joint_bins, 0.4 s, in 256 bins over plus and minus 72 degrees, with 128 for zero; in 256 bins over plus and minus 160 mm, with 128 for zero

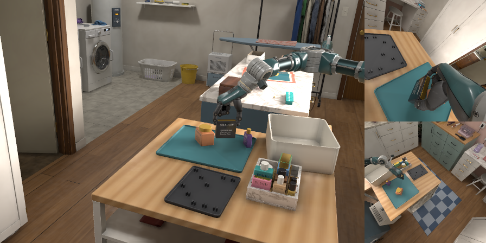R joints 76 102 -79 89 68 -58 43, 377 -667 152, 2 -1 -100, 67 -74 2, 47, tips 15 4 124, 15 88 125, 7 44 65, -10 40 58, -21 40 53. Torso joints 657. Base. Camera 1447 -127 618, -77 -53 -37, -58 81 4

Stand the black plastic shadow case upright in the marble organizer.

135 135 129 152 142 127 103 85 128 128 128 128 128 128 128 129 126 128 130 126 128 129 126 131 128 128 128
